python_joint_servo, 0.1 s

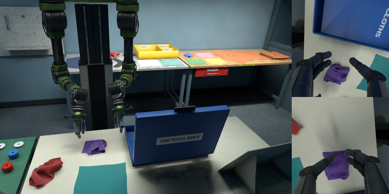R joints -23 -12 108 -24 -63 -142, 427 -116 85, 0 -1 -100, -98 18 0, 26, tips 0 -22 146, 12 21 147, -12 21 147. L joints -21 -9 111 -20 -67 -148, 449 116 117, 0 0 -100, 99 15 0, 44, tips 0 31 146, 12 -30 147, -12 -30 147. Torso joints 743. Base. Camera 1541 12 864, -87 21 -44, 22 98 3
right.servo_j([-0.410, -0.214, 1.890, -0.419, -1.108, -2.476])
right.gripper.move(0.026)
right.move_thumb(0.000, -0.022, 0.146)
right.move_index(0.012, 0.021, 0.147)
right.move_middle(-0.012, 0.021, 0.147)
left.servo_j([-0.368, -0.164, 1.938, -0.354, -1.168, -2.583])
left.gripper.move(0.044)
left.move_thumb(0.000, 0.031, 0.146)
left.move_index(0.012, -0.030, 0.147)
left.move_middle(-0.012, -0.030, 0.147)
torso.move(0.743)
base.move(0.000, 0.000, 0.000)

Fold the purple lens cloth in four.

right.servo_j([-0.474, -0.211, 1.825, -0.411, -1.042, -2.464])
right.move_thumb(0.000, -0.023, 0.146)
left.servo_j([-0.369, -0.165, 1.939, -0.356, -1.168, -2.581])
left.move_middle(-0.012, -0.029, 0.147)
